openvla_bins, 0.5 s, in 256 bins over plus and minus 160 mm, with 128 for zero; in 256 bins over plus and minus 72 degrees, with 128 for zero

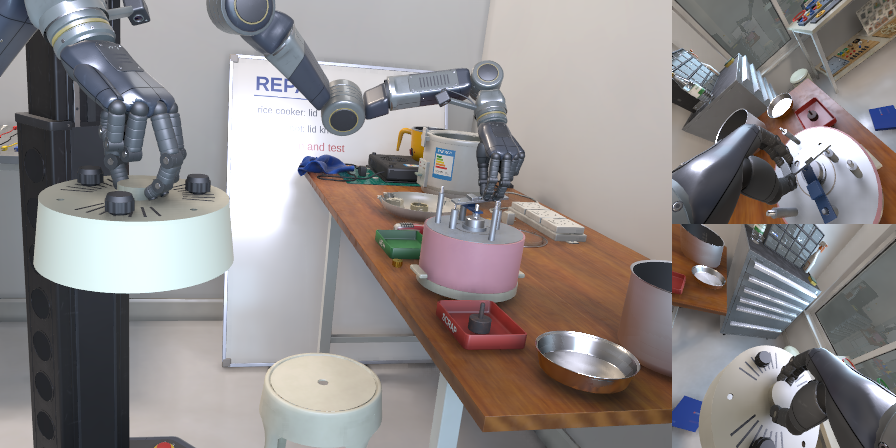R -202 -45 645, -9 96 28, 89 20 -41, 32, tips 14 23 124, 23 70 125, 7 71 125, -10 43 56, -22 42 51. L 301 -64 1247, -9 96 28, -22 -29 93, 15, tips 15 -32 124, 24 -61 125, 6 -64 126, -10 -43 56, -22 -42 51. Base. Camera 460, 9 -96 -28

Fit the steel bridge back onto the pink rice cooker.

128 128 128 128 128 128 44 128 128 128 128 128 128 128 128 128 128 128 128 128 128 128 127 129 128 127 133 130 1 128 128 128 128 128 128 128 128 128 128 128 128 128 128 128 128 128 128
